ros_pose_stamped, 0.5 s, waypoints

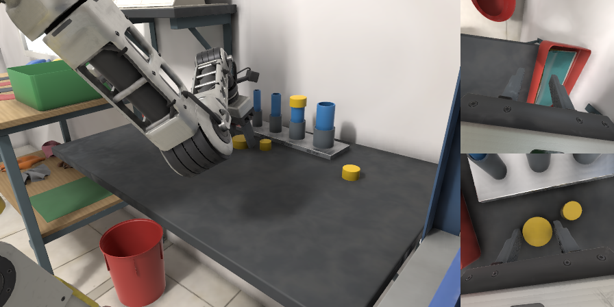R 511 -254 18, 35 -13 -93, -33 -95 0, 56. L 549 111 105, 44 -15 -88, 83 -29 47, 45. Base. Camera -212 -583 335, 82 41 -41, 43 -90 -4
right_pose: {position: {x: 0.5114, y: -0.2545, z: 0.0177}, orientation: {x: 0.968, y: -0.161, z: 0.187, w: 0.034}}
right_gripper: {position: 0.0564}
left_pose: {position: {x: 0.5488, y: 0.1105, z: 0.1054}, orientation: {x: 0.790, y: 0.563, z: 0.141, w: 0.197}}
left_gripper: {position: 0.0449}
base: {forward: 0.0000, left: 0.0000, turn_left: 0.000}

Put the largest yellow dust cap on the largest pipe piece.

right_pose: {position: {x: 0.5114, y: -0.2544, z: 0.0415}, orientation: {x: 0.968, y: -0.161, z: 0.187, w: 0.034}}
right_gripper: {position: 0.0391}
left_pose: {position: {x: 0.5486, y: 0.1107, z: 0.1056}, orientation: {x: 0.790, y: 0.563, z: 0.141, w: 0.197}}
